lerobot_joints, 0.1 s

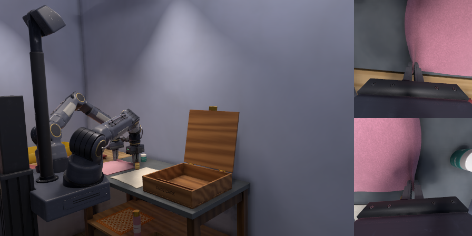R joints -26 90 23 33 -42 73 -44, 567 161 15, -1 1 -100, 100 2 -1, 6. L joints 25 55 12 70 -36 55 -86, 562 372 15, -1 0 -100, -100 -3 1, 5. Torso joints 507. Base. Camera -480 -1206 494, 72 69 -12, 69 -72 -3
{"right_j1.pos": -26.4, "right_j2.pos": 90.1, "right_j3.pos": 22.6, "right_j4.pos": 33.5, "right_j5.pos": -41.8, "right_j6.pos": 73.2, "right_j7.pos": -44.1, "right_grip.pos": 6, "left_j1.pos": 25.4, "left_j2.pos": 54.6, "left_j3.pos": 11.9, "left_j4.pos": 70.3, "left_j5.pos": -36.4, "left_j6.pos": 54.8, "left_j7.pos": -86.2, "left_grip.pos": 4, "t1.pos": 506.6, "forward.pos": 0.0, "left.pos": 0.0, "turn_left.pos": 0.0}

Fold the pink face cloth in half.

{"right_j1.pos": -26.3, "right_j2.pos": 90.3, "right_j3.pos": 22.4, "right_j4.pos": 33.6, "right_j5.pos": -42.0, "right_j6.pos": 72.8, "right_j7.pos": -44.0, "right_grip.pos": 7, "left_j1.pos": 25.4, "left_j2.pos": 54.9, "left_j3.pos": 11.8, "left_j4.pos": 70.4, "left_j5.pos": -36.5, "left_j6.pos": 54.3, "left_j7.pos": -86.1, "left_grip.pos": 0, "t1.pos": 506.0, "forward.pos": 0.1, "left.pos": 0.0, "turn_left.pos": 0.0}
